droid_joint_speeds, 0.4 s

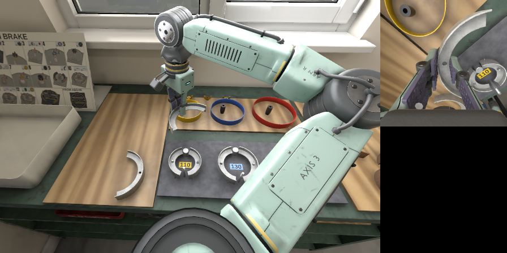R joints 53 109 -74 112 114 -97 108, 646 55 119, 1 1 -100, -71 -71 -1, 18. Torso joints 563. Base. Camera 235 3 490, 67 3 -74, 4 -100 0

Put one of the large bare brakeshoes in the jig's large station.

[0.79, -0.15, 0.25, 0.38, 0.03, -0.14, -1.01, 1.00, -0.004, 0.000, 0.000, 0.000]
